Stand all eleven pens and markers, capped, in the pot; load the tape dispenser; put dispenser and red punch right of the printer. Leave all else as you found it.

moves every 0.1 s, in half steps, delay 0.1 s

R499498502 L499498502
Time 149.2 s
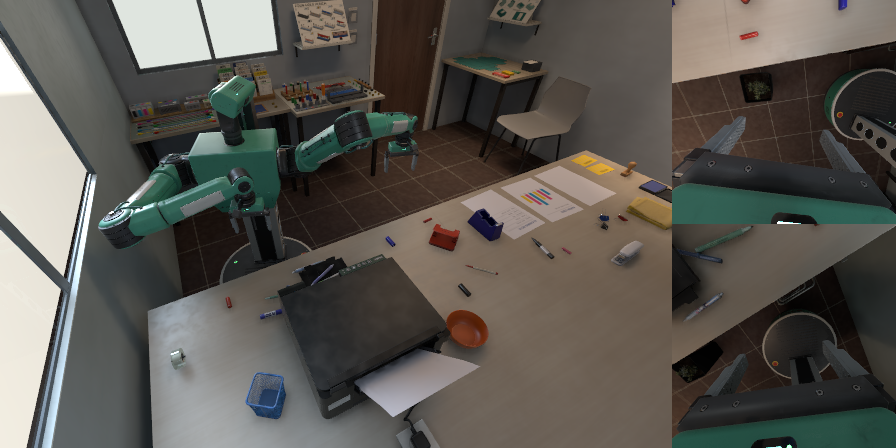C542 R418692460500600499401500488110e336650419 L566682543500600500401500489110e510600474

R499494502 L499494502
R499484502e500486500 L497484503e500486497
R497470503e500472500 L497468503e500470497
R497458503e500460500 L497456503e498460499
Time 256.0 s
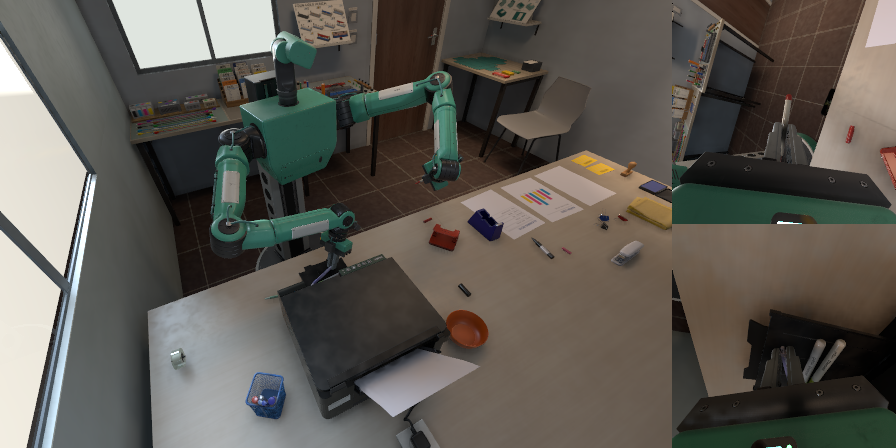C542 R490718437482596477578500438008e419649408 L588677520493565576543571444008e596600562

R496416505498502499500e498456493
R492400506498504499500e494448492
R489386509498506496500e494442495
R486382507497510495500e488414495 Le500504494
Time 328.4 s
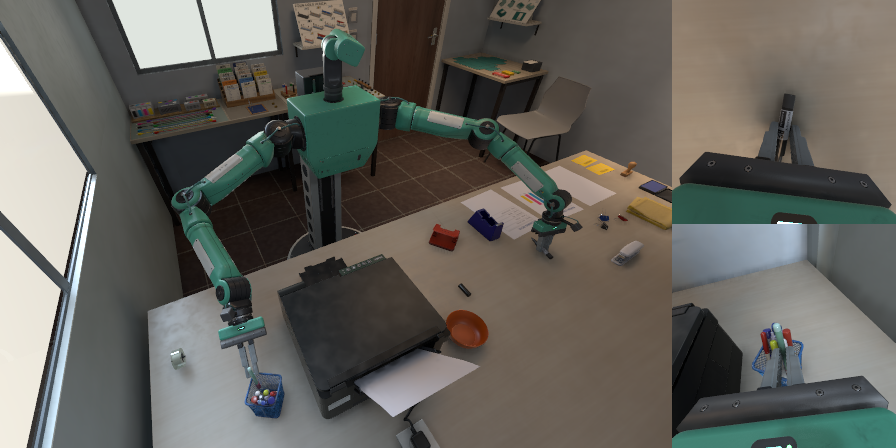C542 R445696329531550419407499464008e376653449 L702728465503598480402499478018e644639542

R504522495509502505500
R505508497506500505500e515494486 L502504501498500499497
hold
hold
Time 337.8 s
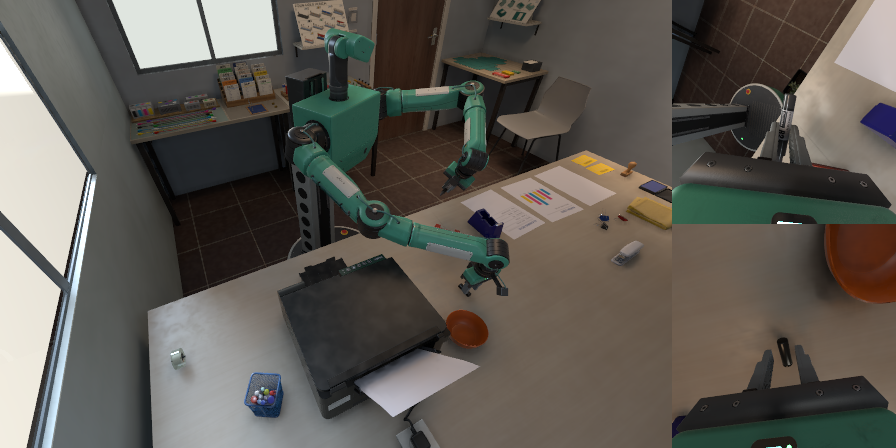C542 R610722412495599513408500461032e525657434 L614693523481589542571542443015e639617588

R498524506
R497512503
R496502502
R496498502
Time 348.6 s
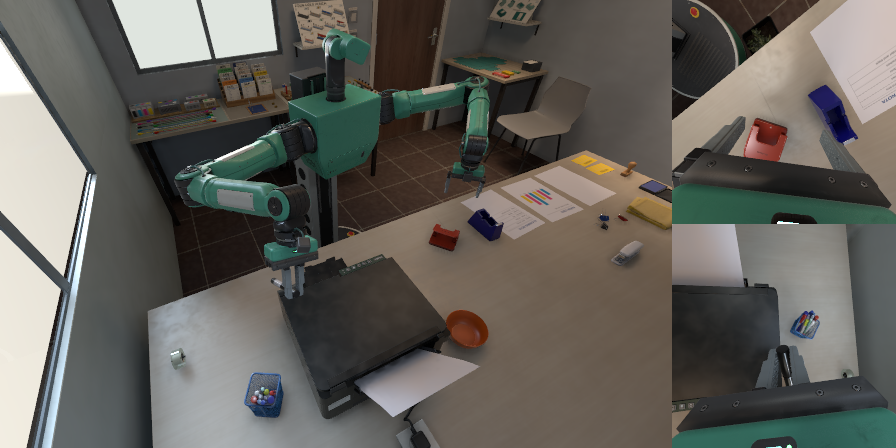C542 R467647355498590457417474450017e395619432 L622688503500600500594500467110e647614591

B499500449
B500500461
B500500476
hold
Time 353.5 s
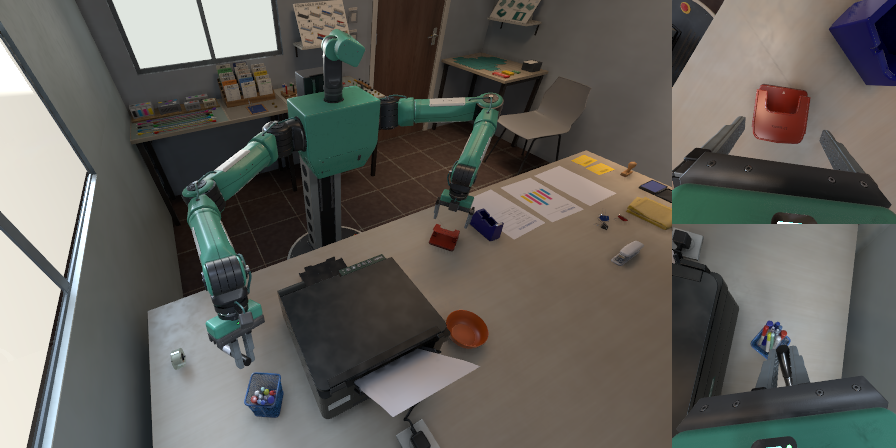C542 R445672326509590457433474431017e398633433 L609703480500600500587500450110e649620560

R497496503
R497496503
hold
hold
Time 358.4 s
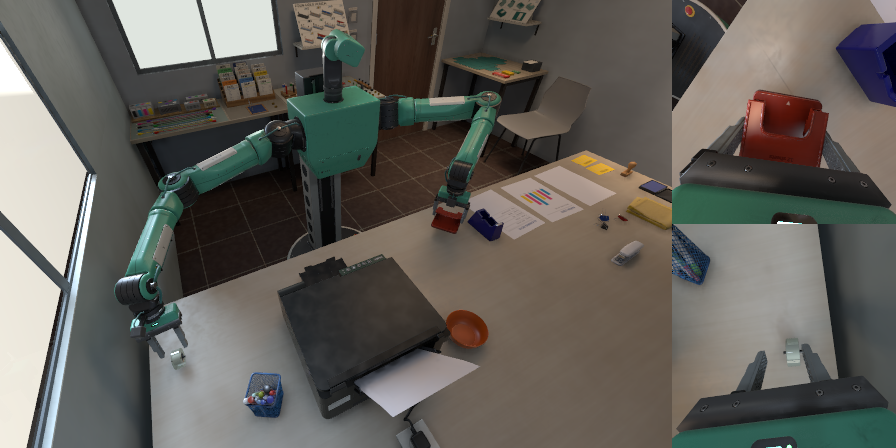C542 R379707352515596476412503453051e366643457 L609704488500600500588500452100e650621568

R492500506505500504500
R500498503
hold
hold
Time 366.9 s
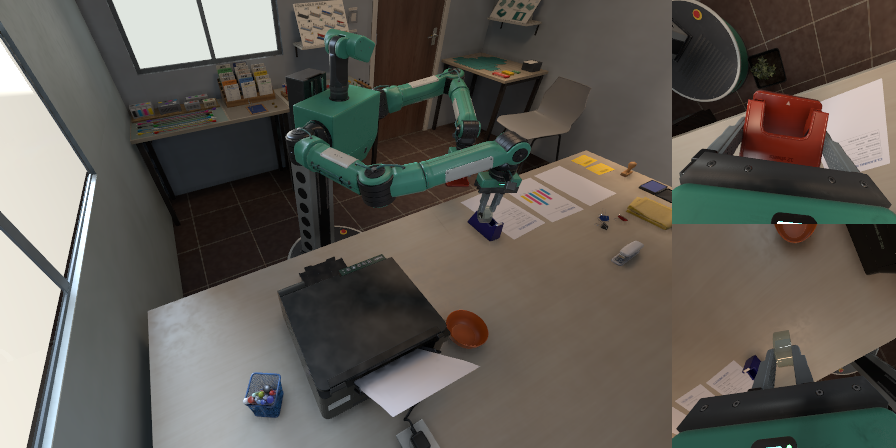C542 R619655443500600500400500496023e529620430 L632692552500600499600500498100e632617644

B500501570
B500501564
L497496500 B500500557
B500500548
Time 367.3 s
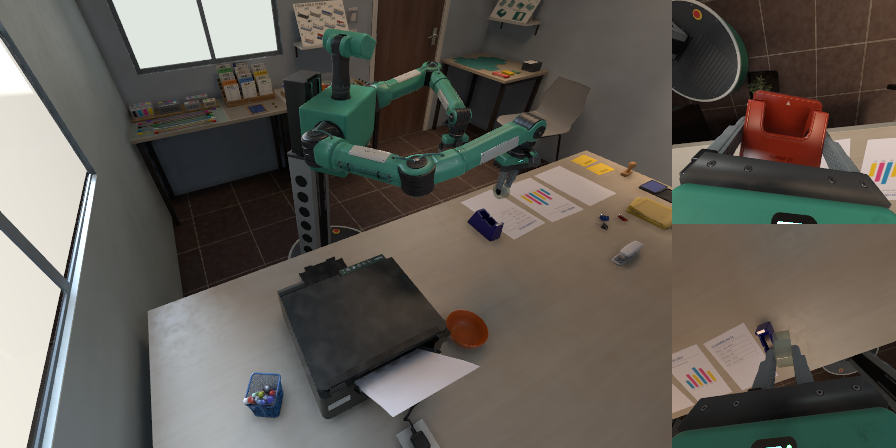C542 R643655474500600500403500475023e558620442 L632692584500600499598500519100e612617673

B500500539
B500500529
B500500519
B500500509
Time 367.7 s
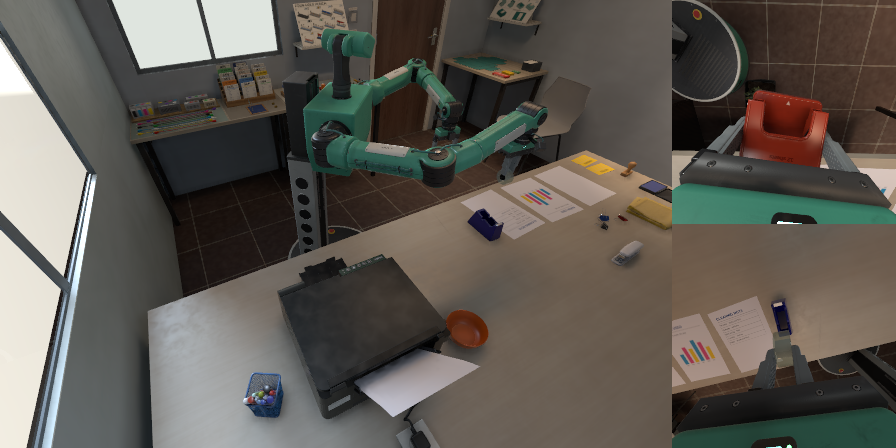C542 R654655494500600500407500463023e573620451 L629692602500600499595500531100e598617688

hold
hold
R496522499
R496548499
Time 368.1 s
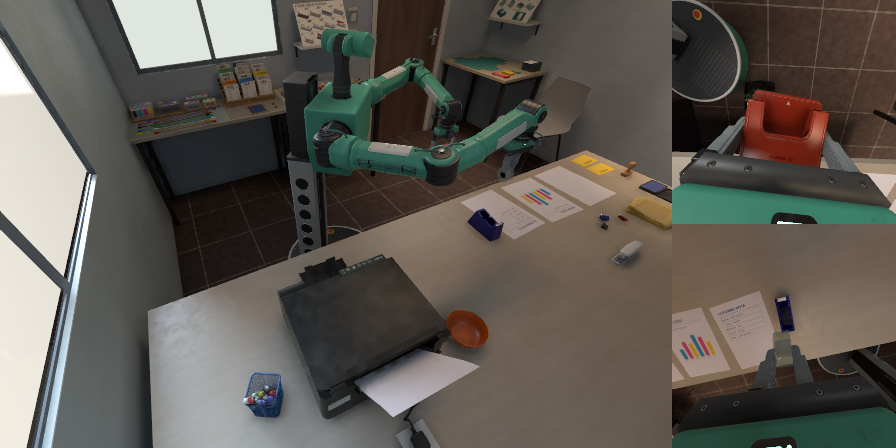C542 R655655496500600500408500462023e575620453 L629692604500600499594500533100e596617689

R495574496
R497590495
R495596496
R495592496
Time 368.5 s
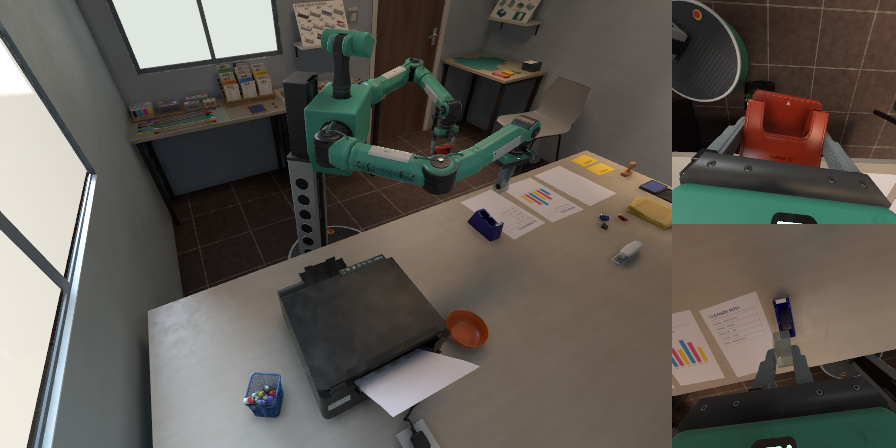C542 R654671496500600500408500462023e574629450 L629692604500600499594500533100e596617689

R495582496
R496568499
R496554499
R496542499
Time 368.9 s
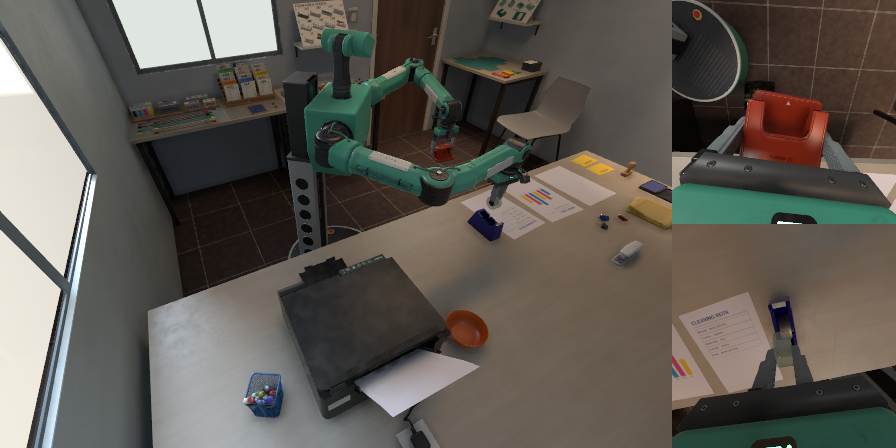C542 R654689496500600500408500462023e573638449 L629692604500600499594500533100e596617689

R498524499
R498508499
hold
hold
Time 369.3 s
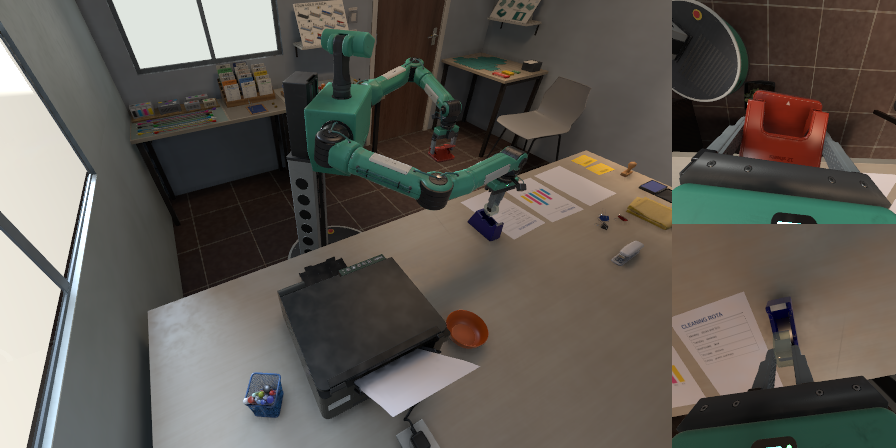C542 R654696496500600500408500461023e573641449 L629692604500600499594500533100e596617689

hold
hold
hold
R497498497
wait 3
R493508502
R492520503501496498500
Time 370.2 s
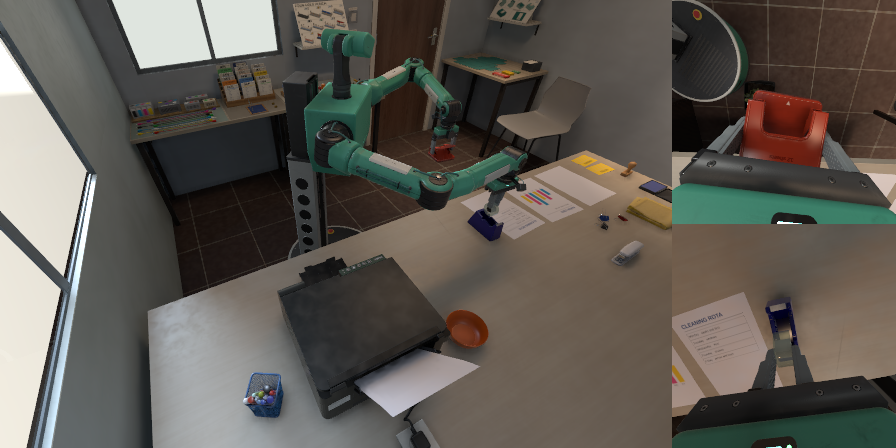C542 R654696495500600500408500461023e573641449 L629692604500600499594500533100e596617689

R493528502
R496530499
R497526497
R498520499
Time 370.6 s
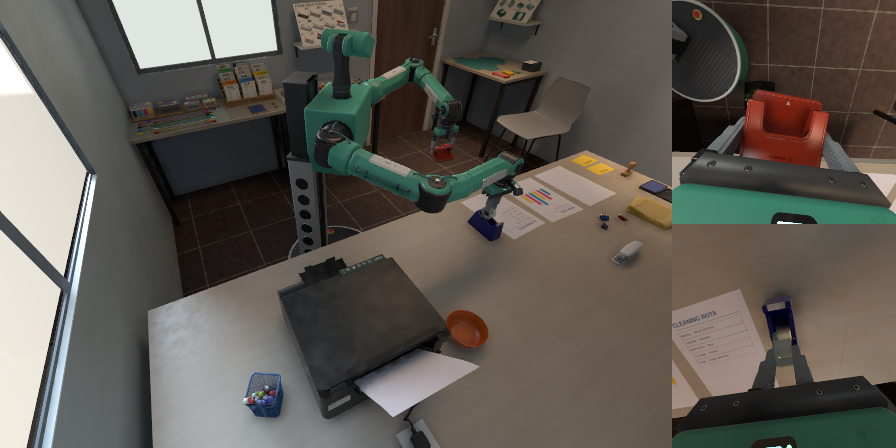C542 R653702496500600500408500460023e572644449 L629692604500600499594500533100e596617689

R497518500
R497514500
R498512499
R498512499
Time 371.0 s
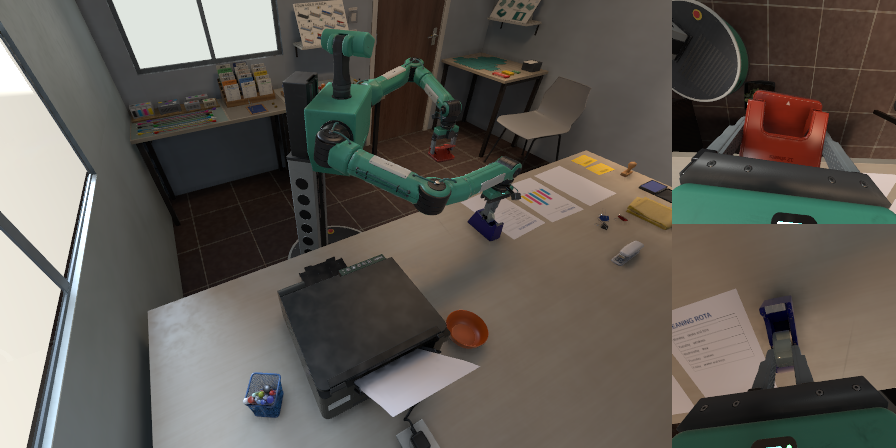C542 R653706496500600500408500460023e572646449 L629692604500600499594500533100e596617689

hold
hold
hold
R496498499500500500514
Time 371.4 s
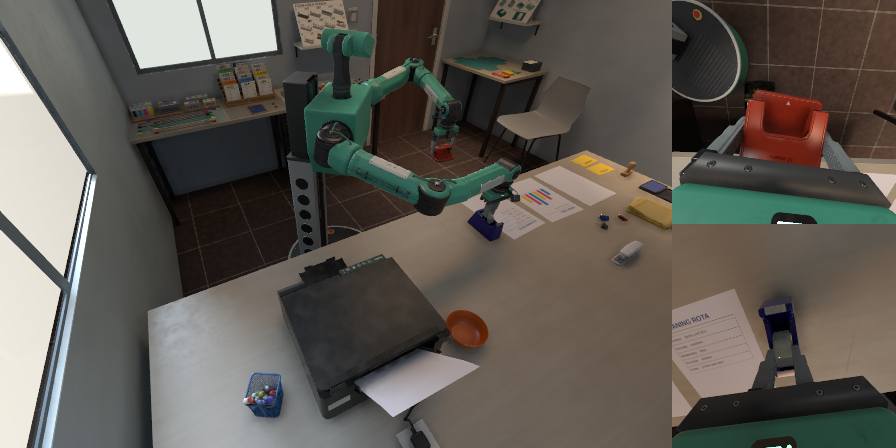C542 R653708496500600500408500460023e572647450 L629692604500600499594500533100e596617689

hold
hold
R498498499
hold
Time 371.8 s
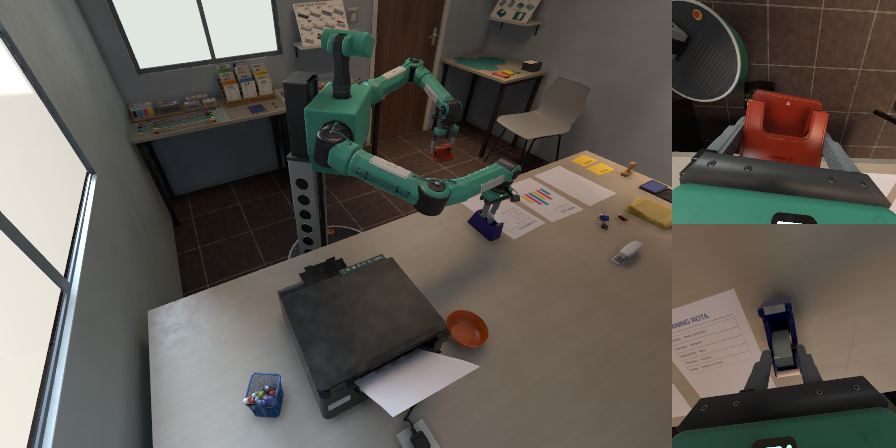C542 R653708496500600500408500460037e572647449 L629692604500600499594500533100e596617689

hold
hold
hold
R497476500
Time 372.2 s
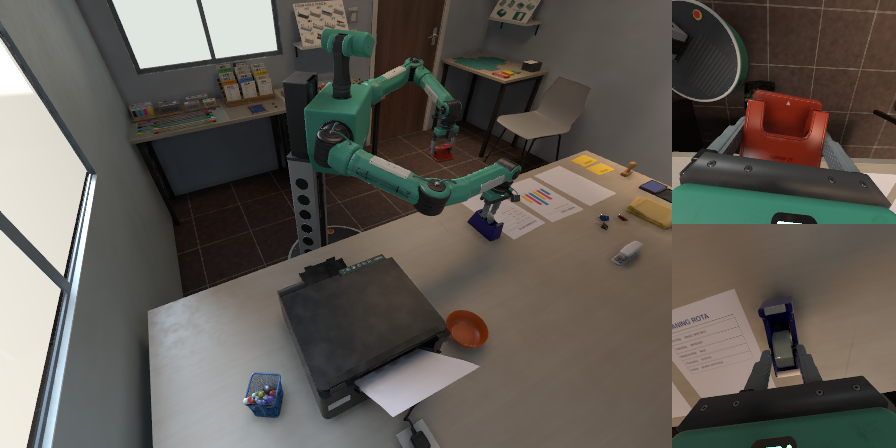C542 R653708496500600500408500460037e572647450 L629692604500600499594500533100e596617689

R496456499497500497540
R498452496485500493540
R498462493472502489540
R501472493463500484519
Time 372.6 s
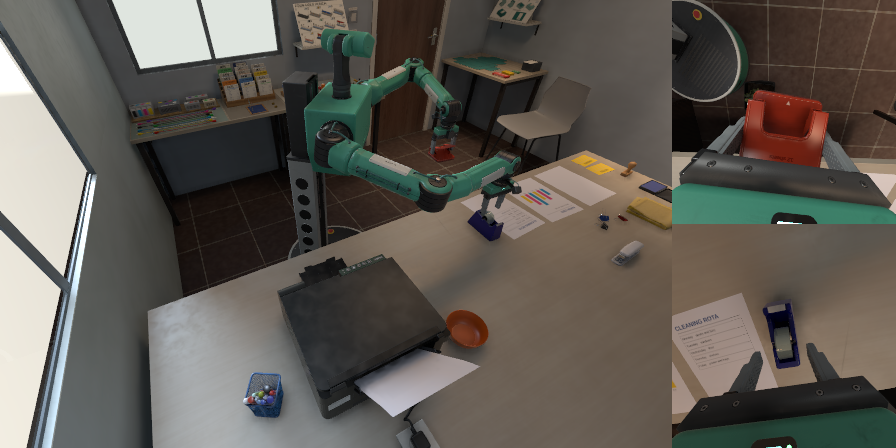C542 R653700496504600493408501460076e572643449 L628692604500600499594500533100e596617689

R501484493459500483500
R500490494465500486500
R498490493475500489500
R497494495487500494500
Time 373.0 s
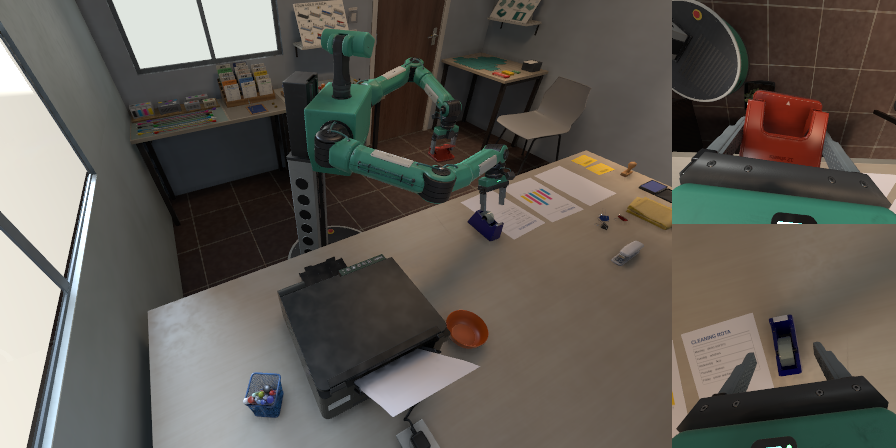C542 R654697495515593466409500460084e575637452 L629692604500600499594500533100e596617689

hold
hold
hold
hold
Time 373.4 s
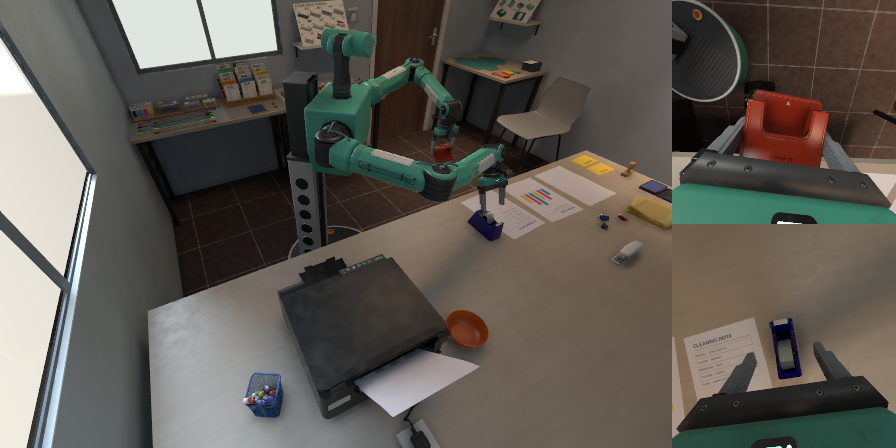C542 R654697494517591463408500460084e575636453 L629692604500600499594500533100e596617689

hold
R497522500
R499548502
R497558500499500502500
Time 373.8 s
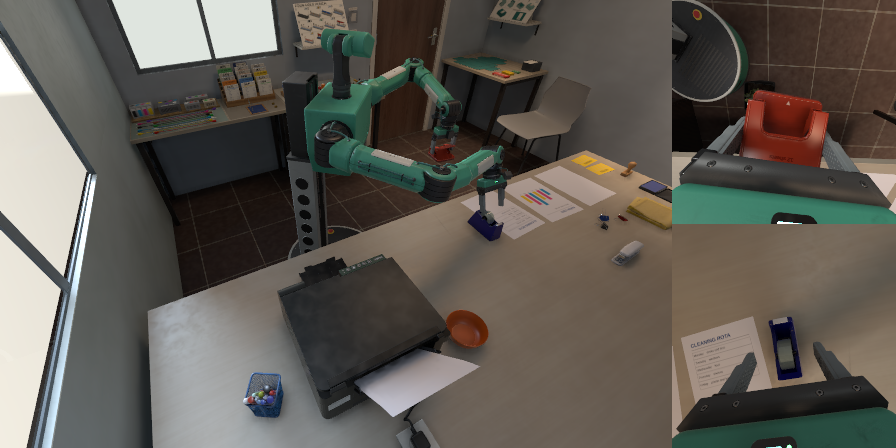C542 R654700494517591463408500460084e575637453 L628692604500600499594500533100e596617689

R498558499
R498556499
R496556499
R497550497
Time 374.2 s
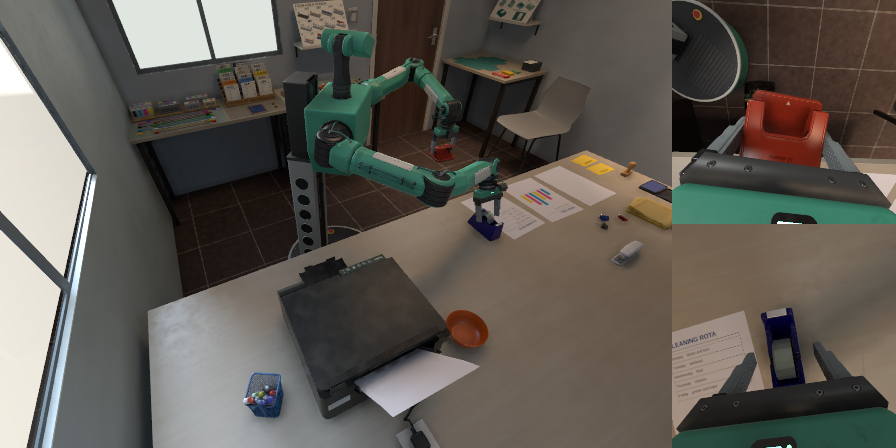C542 R654713495516591462408499460084e576643455 L629692604500600499594500533100e596617689

R498542499
R497522500
hold
hold
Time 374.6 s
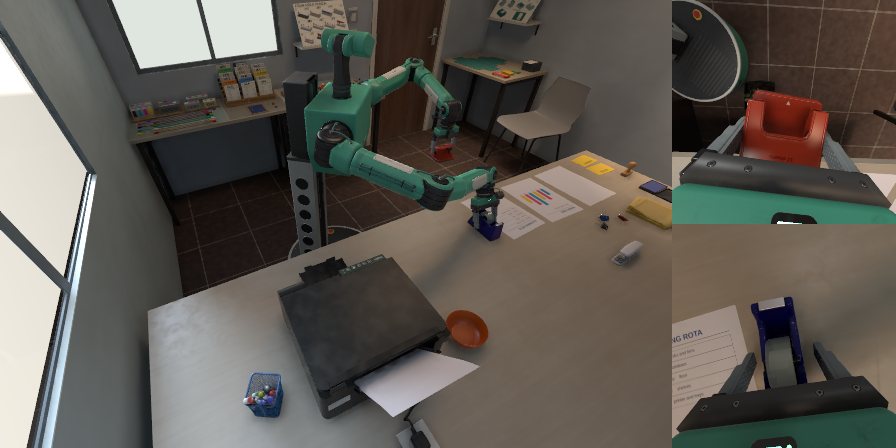C542 R654721495516591463409499460084e576648456 L629692604500600499594500533100e596617689

R498498499501502498460
R498498499501502498460
R498498499500500500460
R498496499500500500460
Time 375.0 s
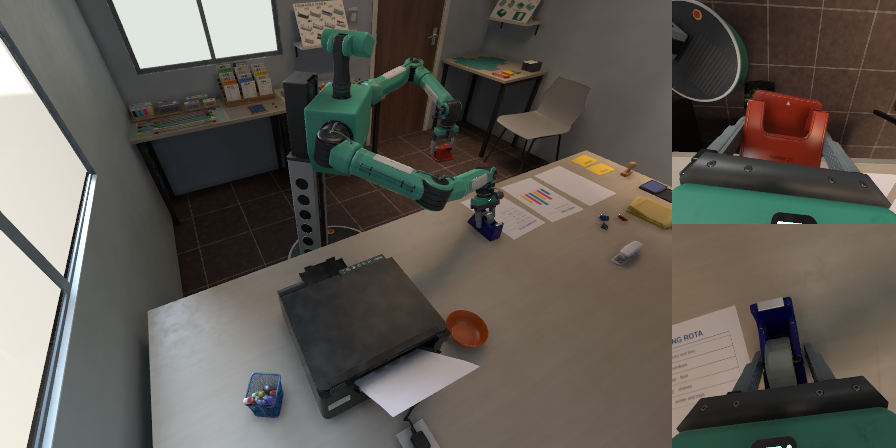C542 R654721495516591463408500460052e576648456 L629692604500600499594500533100e596617689

R498498499500500500490
R497498497500500500490
R497498497500500500490
hold
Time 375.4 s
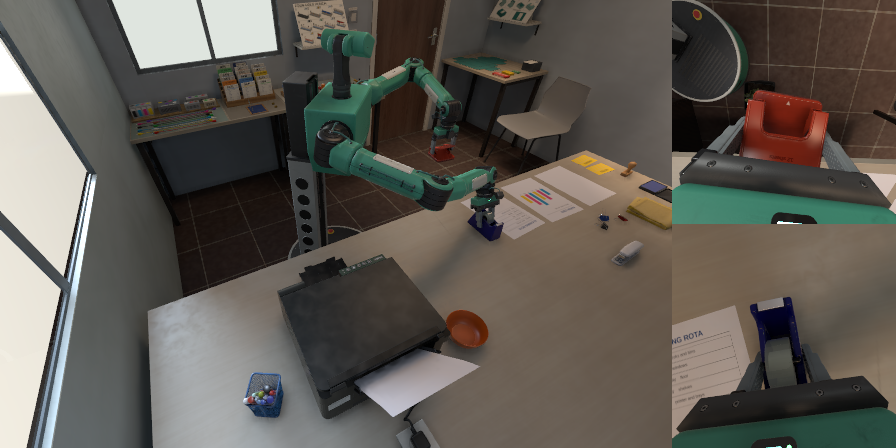C542 R654721495516591463408500460051e576648456 L629692604500600499594500533100e596617689

hold
hold
hold
R498472499500498500500 L510474482500480500500
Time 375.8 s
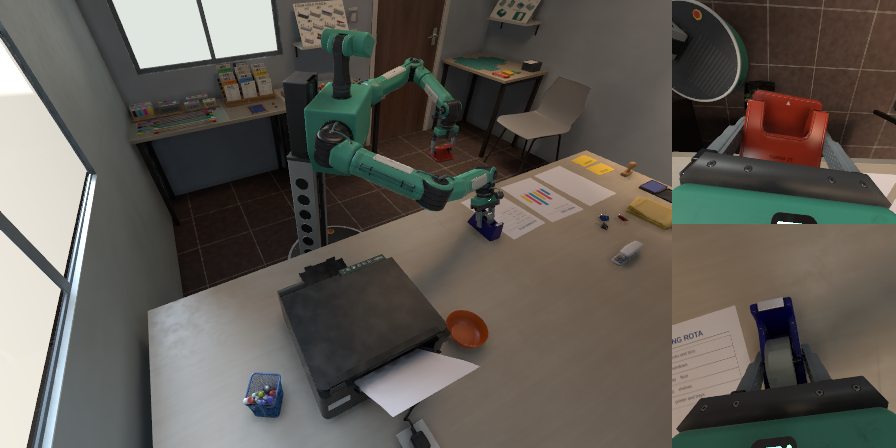C542 R654721495516591463408500460051e576648456 L629692604500600499594500533100e596617689

R499442502500496500500 L523448464500458500500
R500412513500484500500 L533424447500438500500
R498396530500468500500 L541410437500424497500e536452434
R499384544498452499500 L546402431500418497500e534444427
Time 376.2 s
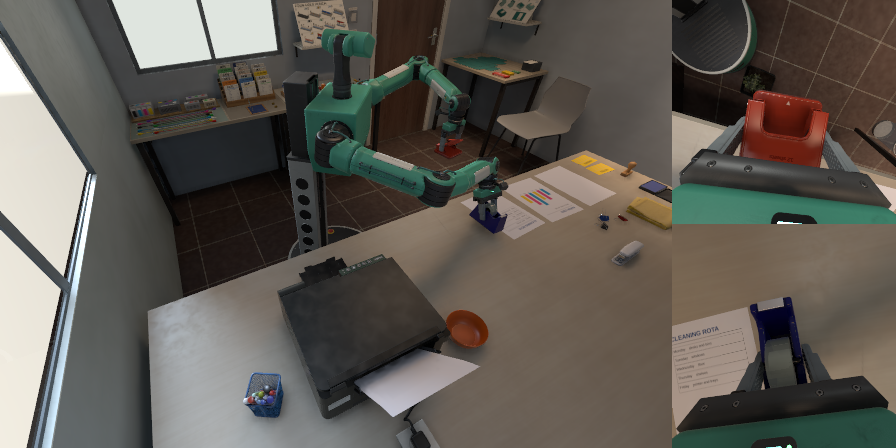C542 R654708496519592465412499452051e576643454 L635680595499600499576501565100e600613683

R500382552498442499500 L547402430498416499500e532446420
R500382555501438498500 L552412424500412500500e532448411
R499378557501438498500 L558426415500408497500
R497386553500442500500 L563458406500406497500
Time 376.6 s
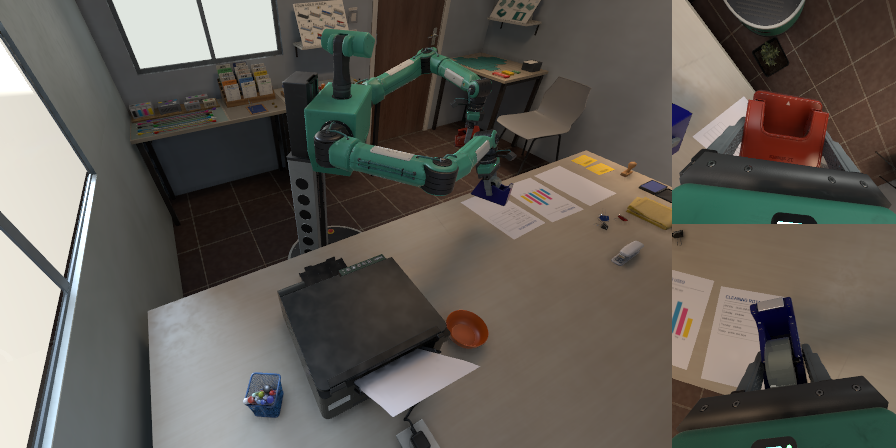C542 R655683508533591476442500419051e575629452 L647660579499600500520500598100e607600666

R498396548500446500500 L568486400498408499500
R499418538501458498500 L569508401498414499500
R498442527500470497500 L563518409500422497500
R495468515 L547518430500438497500
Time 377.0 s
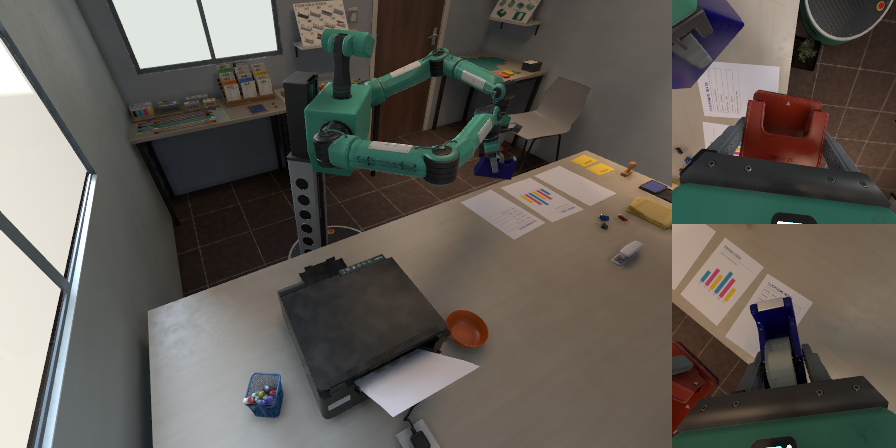C542 R655663518539592490475500403051e574619452 L662658557499600500453500588100e614597641

R496486505500496500500 L532512454498458499500
L515506479498480499500
hold
hold
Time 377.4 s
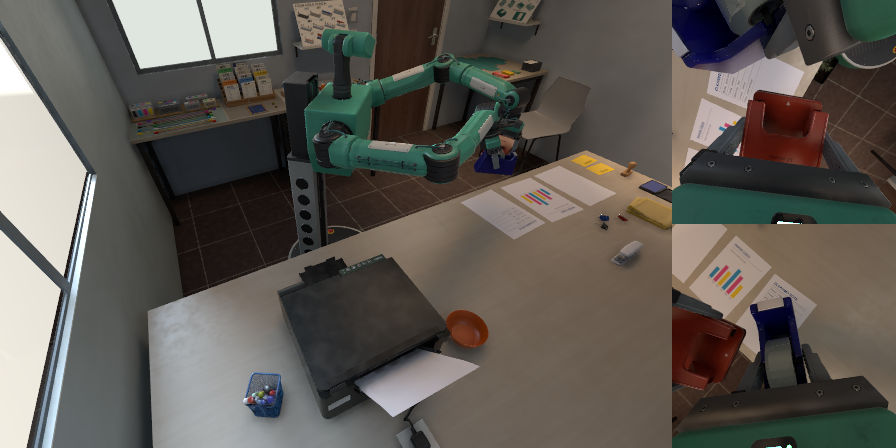C542 R655661519539592492479500402051e574617452 L669661548500600500432500573100e617599626

hold
hold
hold
L496496502500498500500
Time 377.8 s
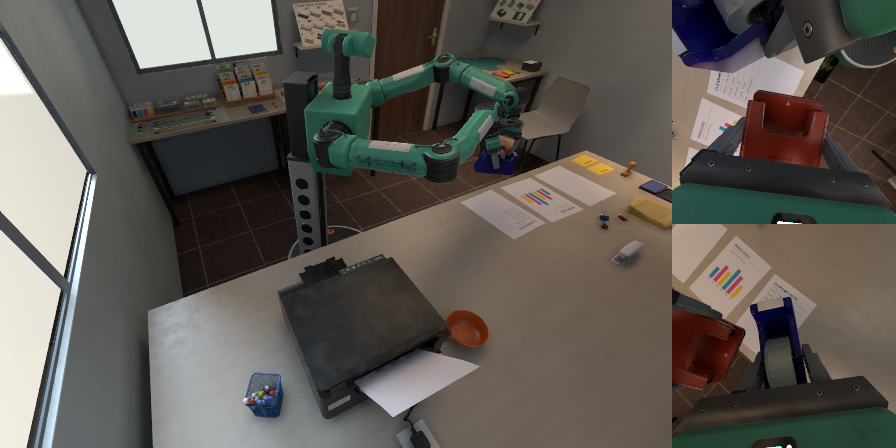C542 R655661519539592491479500402051e574617452 L669661549500600500432500573100e617599627

L496496505
hold
hold
hold
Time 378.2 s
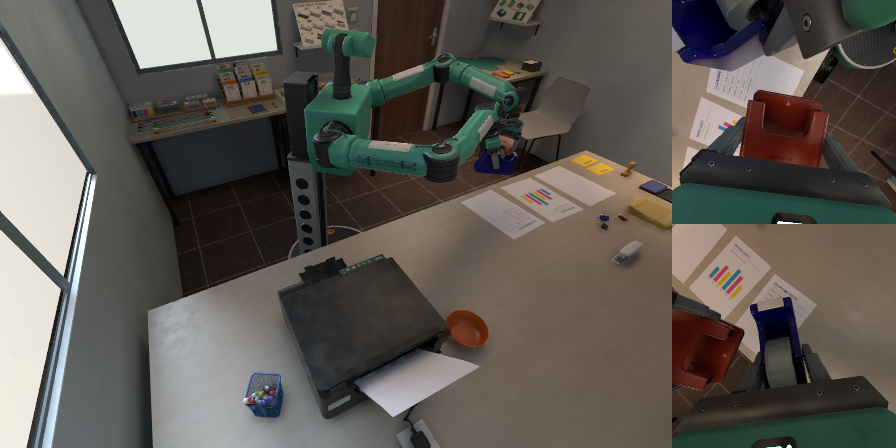C542 R655661519539592491479500402051e574617452 L669661549500600500431500573100e617599627

hold
B500499497
B500497491
B499495483
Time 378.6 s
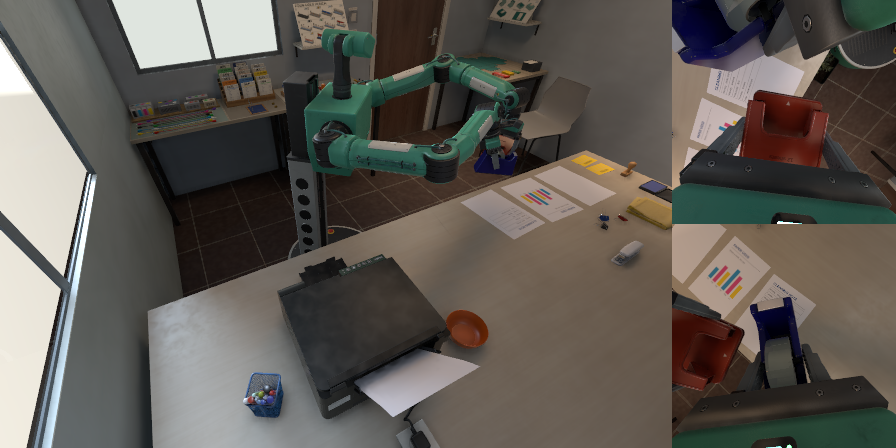C542 R654661518539592491478500402051e574617452 L669661548500600500432500573100e617599627

B499492476
B498490469
B498489463
L496496499 B498487457
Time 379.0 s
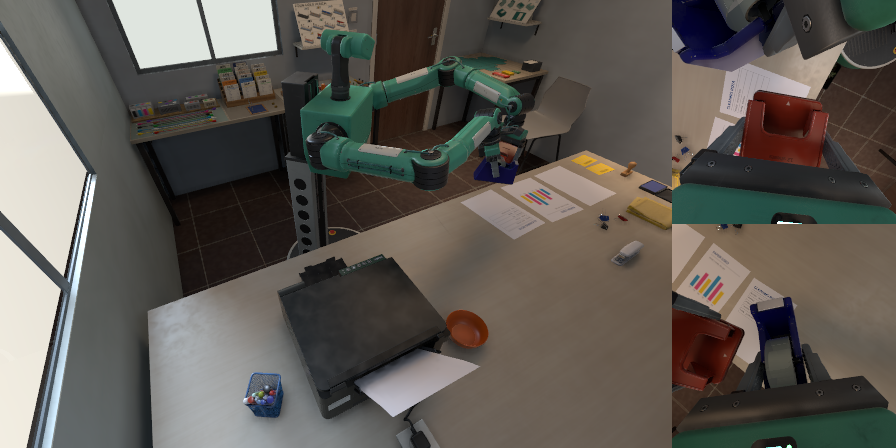C542 R648661501538592488470500405051e564617443 L665662530500600500438500579100e619599614

B498485451
B497483445
B496481440
B496480436
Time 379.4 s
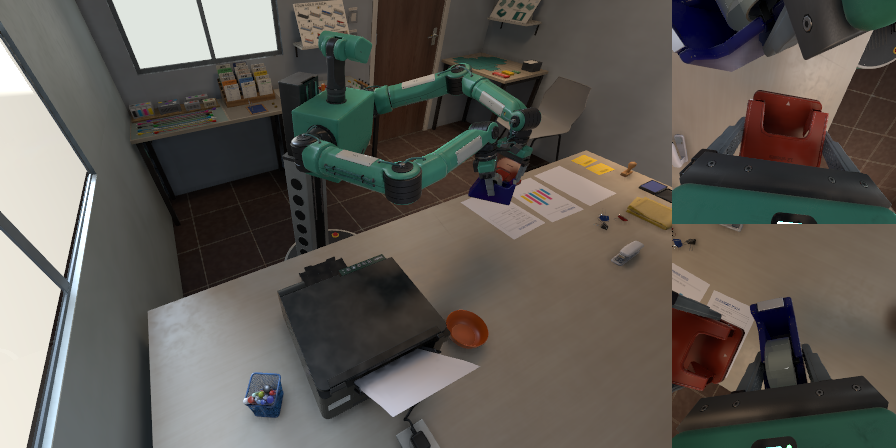C542 R630661466535592481453500412051e534617423 L651662491500600500453500588100e622599580

B496479432
B496478428
B495477424
B495476422
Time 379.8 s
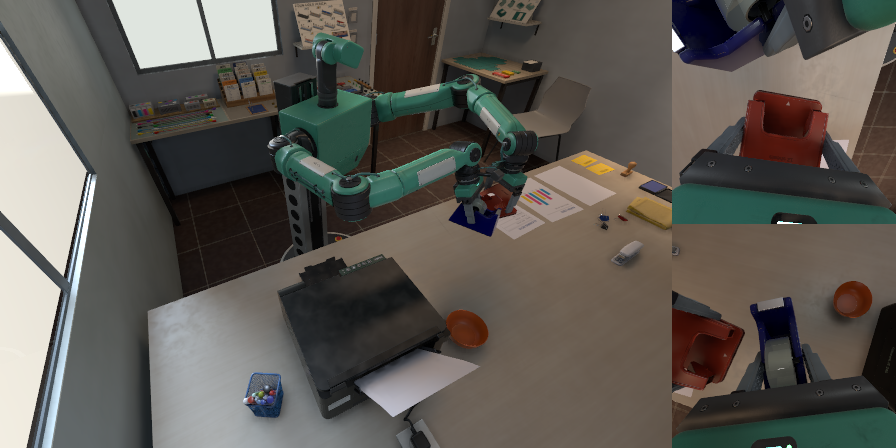C542 R603661433531592475437500422051e506617411 L629662453500600500471500596100e619599551

B495475420
B495475419
B495475418
R497494503498500499500 B495475418
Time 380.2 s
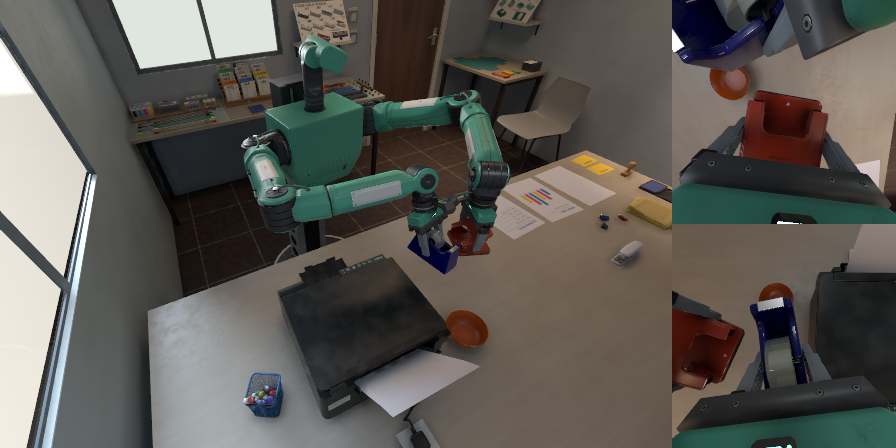C542 R560661399524592468420500440051e461617402 L591662412500600500496500600100e605599510

B495475418
R496494505 B495475419
B495475420
B495476423
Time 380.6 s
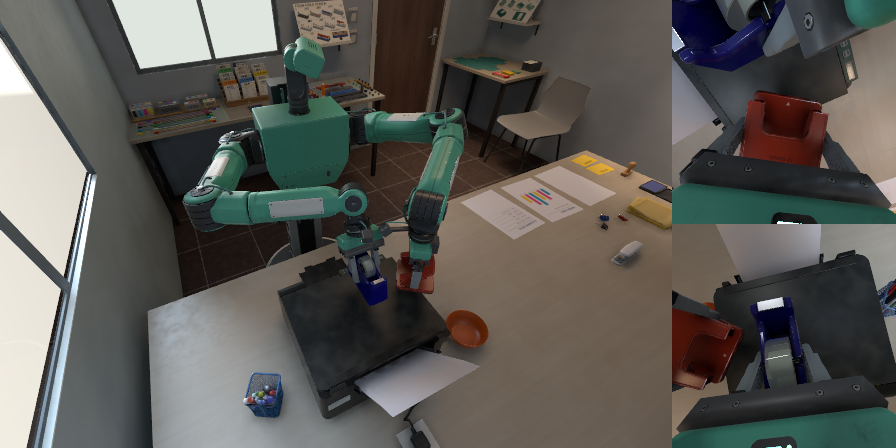C542 R510661376515591462407500462051e415617404 L543662382500600500521500598100e581599473

B495478427
B496479429
B496479433
B496481438
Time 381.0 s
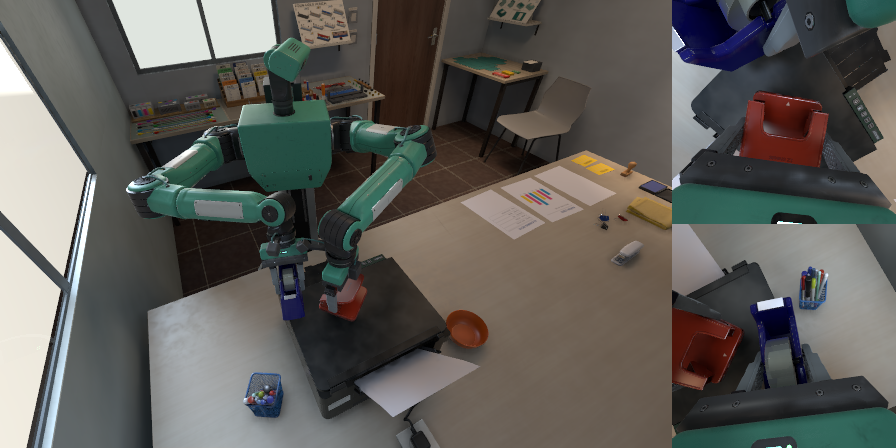C542 R461661368506591460401500484051e374617416 L494661366500600500543500590100e552599445

B497482442
B498484448
B498486454
R503494503 B497488459
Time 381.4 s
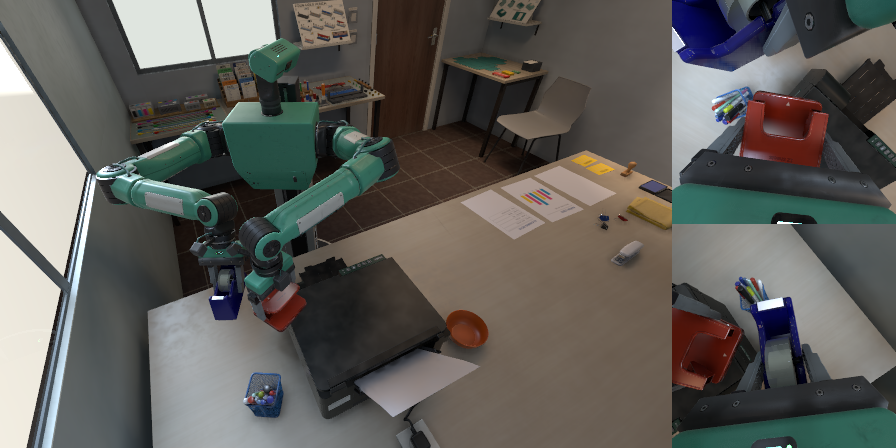C542 R423661368500591459400500501051e344617432 L456661361500600500558500582100e525599428

B498489465
B499491472
B499494480
B499496486
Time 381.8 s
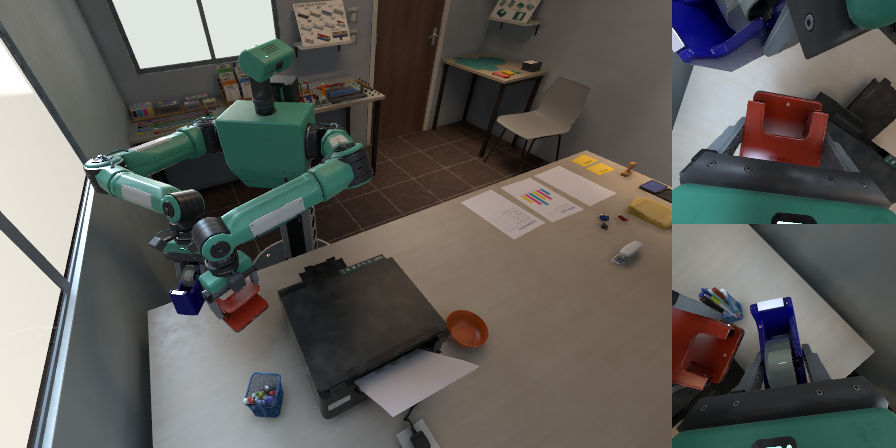C542 R402661372496591460401500511051e328617444 L433661361500600500565500576100e507599421

B500498493
hold
hold
R499516486 L503526503500480500500
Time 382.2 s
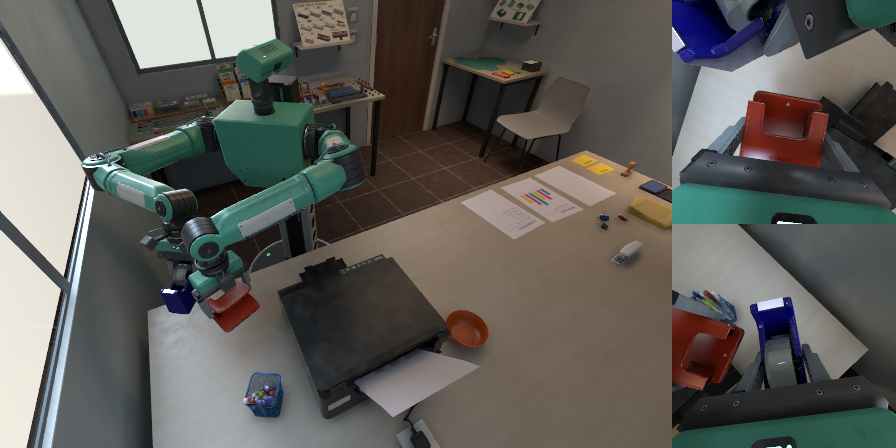C542 R398661373495591460401500513051e325617448 L429662361500600500567500574100e503599419

R496540468 L506556502500456500500
R496566449 L511574496499430502500
R497580436 L517576493499412502500
R496586431 L515594497500418500500
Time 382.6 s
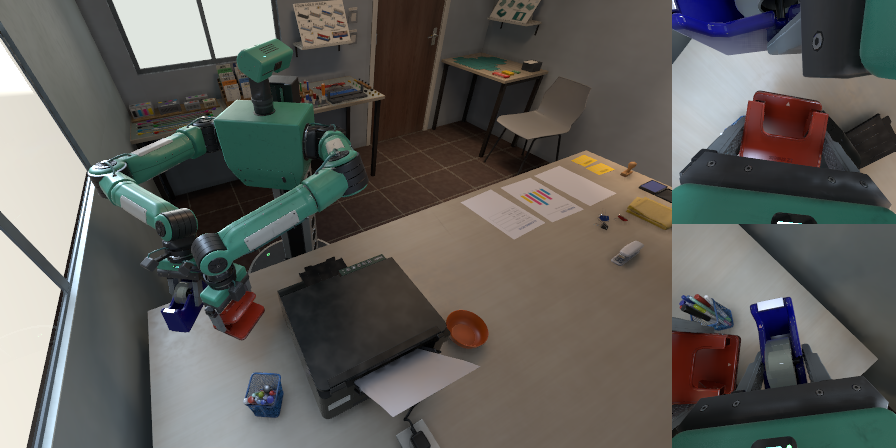C542 R398673363495592460401500513051e328622445 L431675360500600500532500595100e504603418

R495588429 L510612501500432500500
R496588428 L505618504499446502500
R495588429 L503612503499456502500
R495584435 L502596504500468500500e475552489
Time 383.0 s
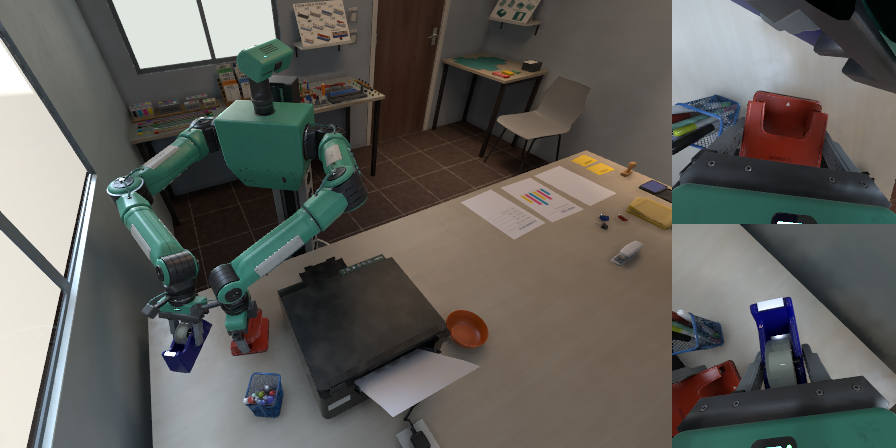C542 R397694347495592460401500513051e339634441 L433700360500600500482500598100e503613416

R496578444 L500578503500480500500e477544493
R496570459 L500560503498490499500
R498560477 L500544503
R498548493 L500530503
